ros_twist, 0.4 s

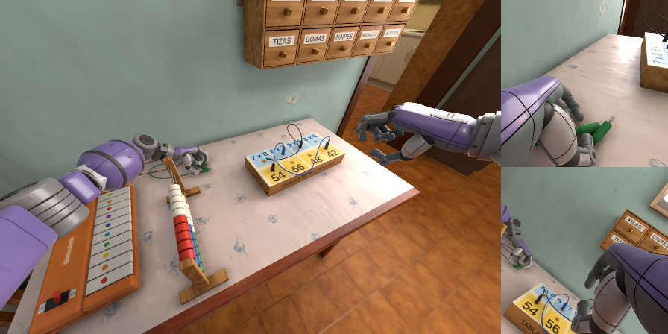R 491 -202 258, 37 37 -85, 60 60 53, 11, tips 17 28 106, 18 65 107, 7 43 74, -10 40 66. L 649 237 -1, -15 -56 -82, -95 30 -4, 12, tips 18 -28 107, 17 -66 107, 6 -43 74, -10 -40 66. Base. Camera 191 8 471, 72 7 -69, 9 -100 0

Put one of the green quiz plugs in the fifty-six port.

right_twist: {linear: {x: 0.000, y: 0.000, z: 0.000}, angular: {x: 0.00, y: 0.00, z: 0.00}}
right_gripper: {position: 0.011}
right_thumb: {thumb_x: 0.000, thumb_y: 0.000, thumb_z: 0.000}
right_index: {index_x: 0.000, index_y: 0.000, index_z: 0.000}
right_middle: {middle_x: 0.000, middle_y: 0.000, middle_z: 0.000}
right_ring: {ring_x: 0.000, ring_y: 0.000, ring_z: 0.000}
left_twist: {linear: {x: 0.000, y: -0.001, z: -0.006}, angular: {x: 0.00, y: 0.00, z: 0.00}}
left_gripper: {position: 0.012}
left_thumb: {thumb_x: 0.000, thumb_y: 0.000, thumb_z: 0.000}
left_index: {index_x: 0.000, index_y: 0.000, index_z: 0.000}
left_middle: {middle_x: 0.000, middle_y: 0.000, middle_z: 0.000}
left_ring: {ring_x: 0.000, ring_y: 0.000, ring_z: 0.000}
cmd_vel: {linear: {x: 0.000, y: 0.000}, angular: {z: 0.000}}
